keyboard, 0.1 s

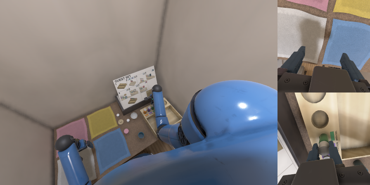R 143 786 491, 0 100 0, 49 0 -87, 28. L -376 763 110, 0 100 0, 87 0 50, 94. Base. Camera 926, 0 78 63, 100 0 0

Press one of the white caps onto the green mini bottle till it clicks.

R> x28
